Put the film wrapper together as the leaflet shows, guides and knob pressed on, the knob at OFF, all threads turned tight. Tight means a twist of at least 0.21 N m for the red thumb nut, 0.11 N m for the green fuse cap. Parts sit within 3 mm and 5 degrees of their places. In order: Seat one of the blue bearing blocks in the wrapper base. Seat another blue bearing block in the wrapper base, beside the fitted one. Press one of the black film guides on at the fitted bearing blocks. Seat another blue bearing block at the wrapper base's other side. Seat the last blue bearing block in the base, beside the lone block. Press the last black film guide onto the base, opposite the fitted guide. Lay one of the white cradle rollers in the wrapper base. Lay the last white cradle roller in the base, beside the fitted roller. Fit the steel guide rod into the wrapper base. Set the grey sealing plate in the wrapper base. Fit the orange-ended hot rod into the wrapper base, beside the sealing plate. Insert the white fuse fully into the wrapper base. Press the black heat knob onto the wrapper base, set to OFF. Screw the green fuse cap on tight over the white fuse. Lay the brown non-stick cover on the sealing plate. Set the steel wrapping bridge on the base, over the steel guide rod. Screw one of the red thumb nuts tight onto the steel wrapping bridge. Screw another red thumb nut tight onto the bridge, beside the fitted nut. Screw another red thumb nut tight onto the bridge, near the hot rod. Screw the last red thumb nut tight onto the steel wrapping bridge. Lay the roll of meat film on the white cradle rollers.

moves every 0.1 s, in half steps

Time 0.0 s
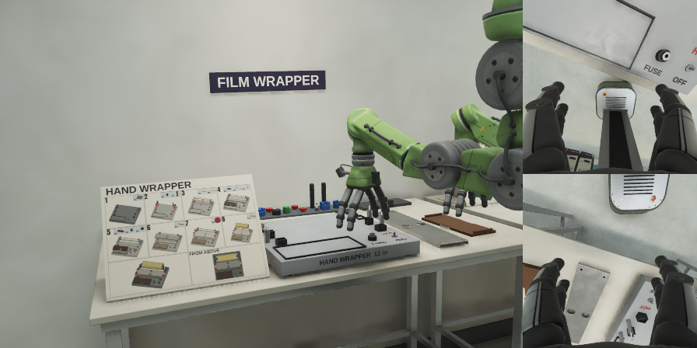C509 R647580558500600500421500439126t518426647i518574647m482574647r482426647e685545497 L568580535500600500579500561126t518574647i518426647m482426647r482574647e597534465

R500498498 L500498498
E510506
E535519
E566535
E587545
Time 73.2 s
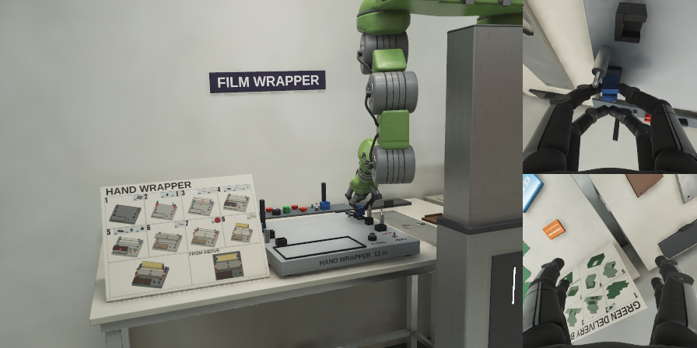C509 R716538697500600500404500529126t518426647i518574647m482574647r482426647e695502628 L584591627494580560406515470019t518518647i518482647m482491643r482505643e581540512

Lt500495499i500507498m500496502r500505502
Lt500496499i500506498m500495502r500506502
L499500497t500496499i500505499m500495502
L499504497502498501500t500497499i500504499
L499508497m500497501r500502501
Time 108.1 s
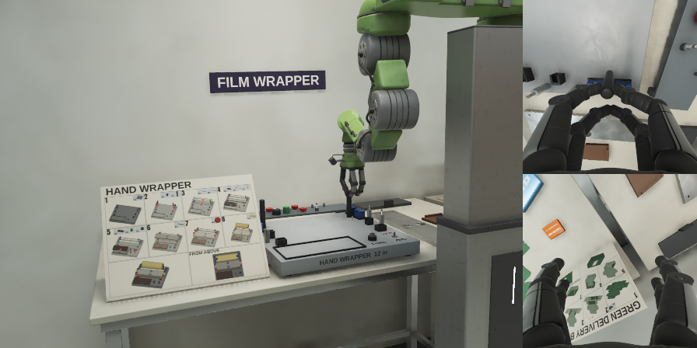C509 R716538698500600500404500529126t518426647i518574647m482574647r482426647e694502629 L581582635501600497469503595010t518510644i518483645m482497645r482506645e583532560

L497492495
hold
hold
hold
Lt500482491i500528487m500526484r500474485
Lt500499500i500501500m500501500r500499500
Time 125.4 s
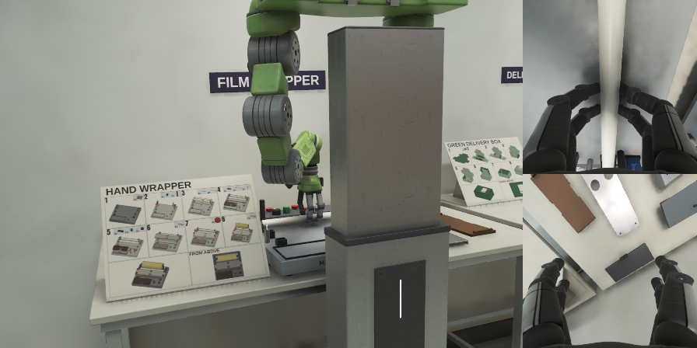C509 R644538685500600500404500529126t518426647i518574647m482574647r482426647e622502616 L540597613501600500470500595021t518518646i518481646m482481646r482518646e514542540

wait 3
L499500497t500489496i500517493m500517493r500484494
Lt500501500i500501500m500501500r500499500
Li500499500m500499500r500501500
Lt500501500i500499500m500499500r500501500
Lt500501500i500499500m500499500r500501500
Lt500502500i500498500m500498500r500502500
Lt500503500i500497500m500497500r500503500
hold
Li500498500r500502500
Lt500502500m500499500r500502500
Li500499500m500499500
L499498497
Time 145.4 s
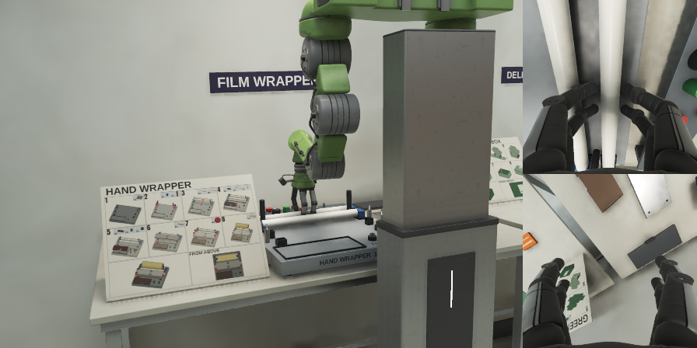C509 R678538696500600500404500529126t518426647i518574647m482574647r482426647e656503627 L536597627501600500470500595034t518525647i518475647m482475646r482525646e545542550

L499484497
L499470497
L499464497
L499466497
L501478498
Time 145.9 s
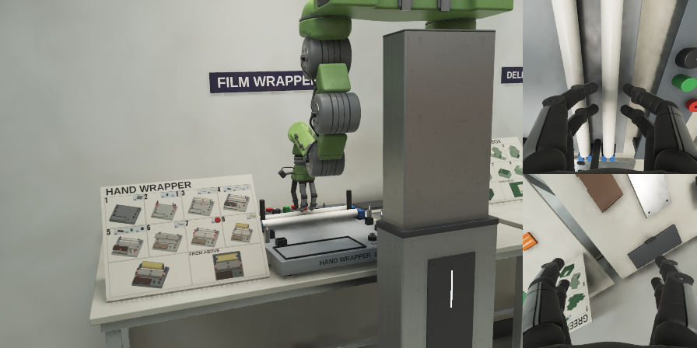C509 R678538696500600500404500529126t518426647i518574647m482574647r482426647e656503627 L536589627500600500470500595035t518526647i518475647m482475646r482525646e545540551

hold
hold
hold
L499482497t500495500i500505500m500504500r500496500
L493466496
L470464496t500495500i500505500m500504500
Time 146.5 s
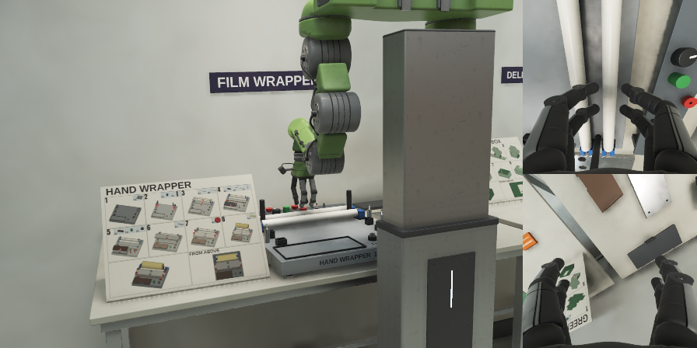C509 R678538696500600500404500529126t518426647i518574647m482574647r482426647e656503627 L536586627500600500470500595028t518522647i518478647m482477646r482523646e545538551

L440472497498500499500t500496500i500504500m500504500r500496500
L413484497496502501500t500496499i500506498m500506499r500495499
L398494498t500487495i500518493m500517494r500483494
L391498499498502499500t500498500i500502500m500502500r500499500
L392500497496502499500t500503502i500496502m500497502
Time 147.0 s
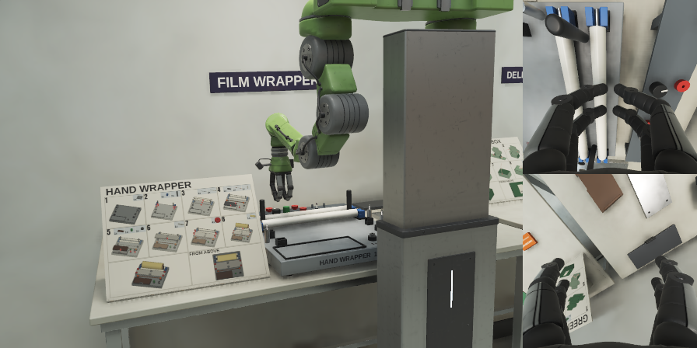C509 R678538696500600500404500529126t518426647i518574647m482574647r482426647e656503627 L514582627502600498471503596005t518512644i518491643m482490643r482511643e540534558

L392500497496502501500t500507503
L392500495r500504502
L392502490497502501500
L394504485496502501500m500499500
L396508477496502501500
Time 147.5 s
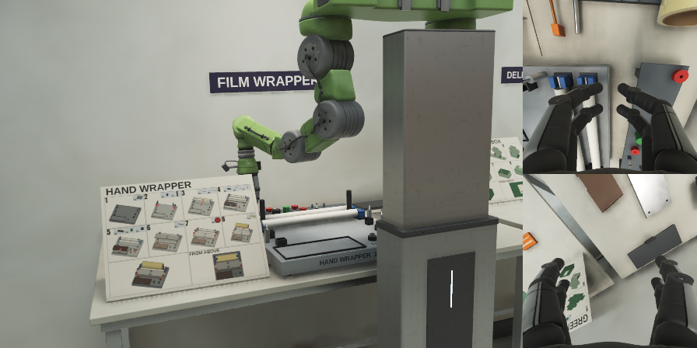C509 R678538696500600500404500529126t518426647i518574647m482574647r482426647e656503627 L485583625503600494473507596021t518519647i518482647m482482647r482519647e529530567

L399512467496502501500
L402516460497502501500
L406520453497502501500
L410524446497502501500
L414526441497502501500
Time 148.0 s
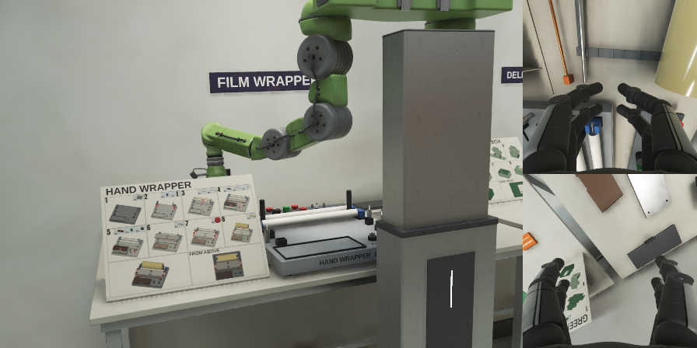C509 R677538696500600500404500529126t518426647i518574647m482574647r482426647e656503627 L459588614503599490474510596021t518519647i518482647m482481647r482519647e516528570

L417528438496502501500
L420528436496502501500
R501498498 L420528434
L420528434497502501500
L422528437496502501500
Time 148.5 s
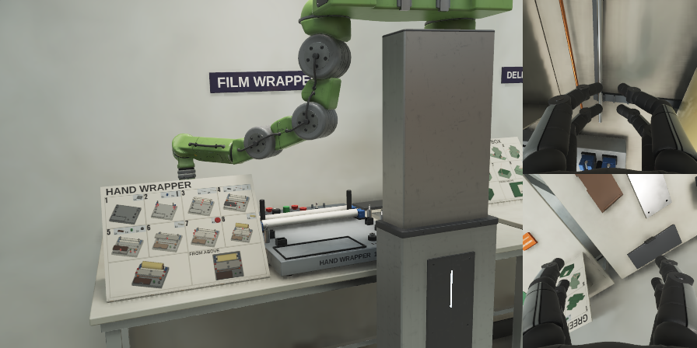C509 R677538696500600500404500529126t518426647i518574647m482574647r482426647e656503627 L437595597504599487476514596021t518519647i518482647m482481647r482519647e502527568

L427528441496502501500
L448526458
L470524476
L489514490
hold
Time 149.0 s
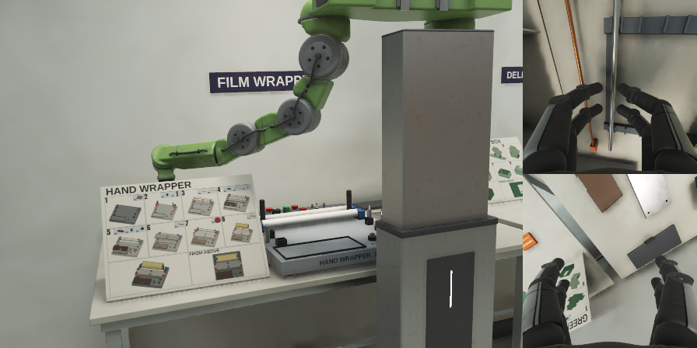C509 R677538696500600500404500529126t518426647i518574647m482574647r482426647e656503627 L425602588505599485477516596021t518519647i518482647m482481647r482519647e492524567

hold
L504498499
hold
hold
hold
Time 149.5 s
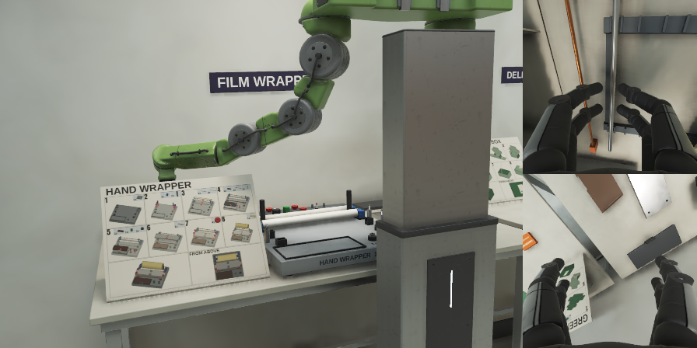C509 R677538696500600500404500529126t518426647i518574647m482574647r482426647e656503627 L425602588504599485477515596021t518519647i518482647m482481647r482519647e492524567

hold
hold
L503498499
hold
L503498499
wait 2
L503510499
L503522499
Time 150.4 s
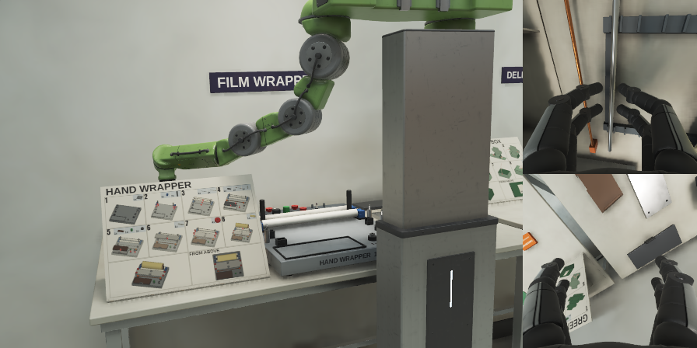C509 R677538696500600500404500529126t518426647i518574647m482574647r482426647e656503627 L425603588504599485477515596021t518519647i518482647m482481647r482519647e492524567

L503530497
L503530499
L503528499
L501520498
hold
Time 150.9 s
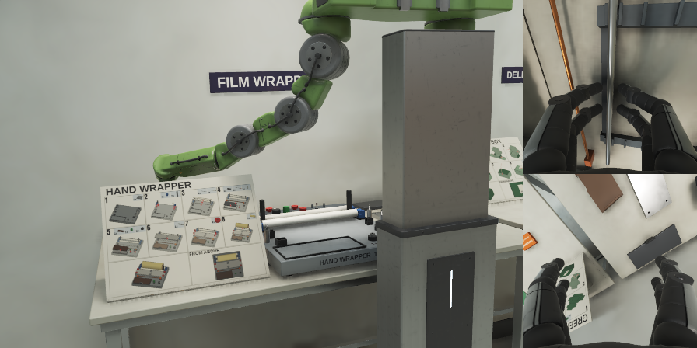C509 R677538696500600500404500529126t518426647i518574647m482574647r482426647e656503627 L426610588504599485477516596021t518519647i518482647m482481647r482519647e491525568

hold
L503498499
hold
Lt500496500i500503500m500504500r500497500
Lt500494500i500505500m500506500r500495500
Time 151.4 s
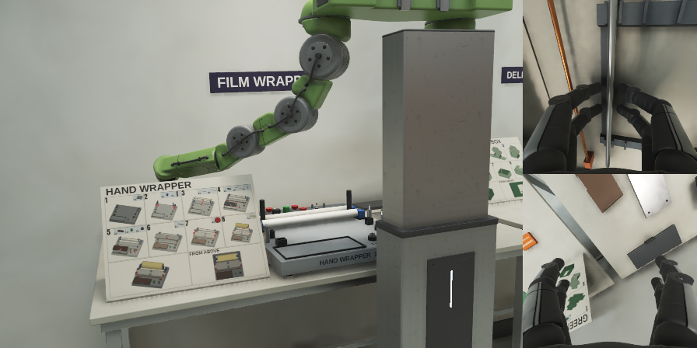C509 R677538696500600500404500529126t518426647i518574647m482574647r482426647e656503627 L426611588504599485477515596020t518518647i518482647m482482647r482518647e491525568

Li500505500r500495500
Lt500494500i500506500m500506500r500495500
Lt500494500i500506500m500506500r500495500
Lt500494500i500506500m500506500r500495500
Lt500499499i500501499m500501499r500494499
